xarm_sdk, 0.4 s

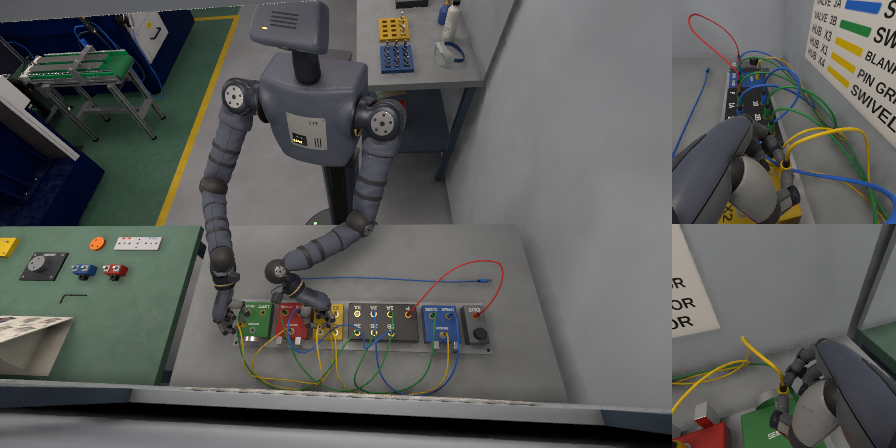R 672 -58 115, 23 57 -79, 94 -34 3, 2, tips 18 34 107, 19 57 108, 7 46 62, -10 44 55, -22 42 51. L 604 177 111, 61 25 -75, 34 -94 -4, 2, tips 20 -34 107, 19 -56 108, 7 -46 62, -10 -43 55, -22 -42 50. Base. Camera 727 342 1053, -44 -22 -87, -31 95 -8
right.set_servo_cartesian([671.8, -58.3, 114.6, 177.9, -37.9, 71.6])
right.set_gripper_position(20)
right.move_thumb(17.9, 34.2, 106.6)
right.move_index(18.7, 57.4, 108.0)
right.move_middle(6.8, 45.5, 62.1)
right.move_ring(-10.0, 43.6, 55.4)
right.move_little(-22.1, 42.0, 50.6)
left.set_servo_cartesian([604.1, 176.7, 111.1, -176.8, -41.3, 17.7])
left.set_gripper_position(21)
left.move_thumb(19.8, -33.6, 106.7)
left.move_index(18.7, -56.4, 108.1)
left.move_middle(6.7, -45.5, 62.4)
left.move_ring(-9.8, -42.8, 55.3)
left.move_little(-22.0, -42.3, 50.5)
base.move(0.0, 0.0, 0.0)

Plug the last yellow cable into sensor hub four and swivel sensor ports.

right.set_servo_cartesian([669.5, -54.8, 90.7, 177.9, -38.1, 72.5])
right.set_gripper_position(0)
right.move_thumb(19.0, 43.3, 101.7)
right.move_index(20.7, 47.4, 103.0)
right.move_middle(6.8, 45.6, 62.5)
right.move_ring(-10.3, 43.0, 55.0)
right.move_little(-21.4, 41.5, 50.4)
left.set_servo_cartesian([603.8, 173.5, 86.0, -177.4, -41.1, 19.1])
left.set_gripper_position(0)
left.move_thumb(20.8, -51.6, 95.7)
left.move_index(22.8, -39.5, 96.1)
left.move_middle(6.8, -45.0, 61.7)
left.move_ring(-10.2, -42.6, 54.8)
left.move_little(-21.6, -42.3, 50.5)
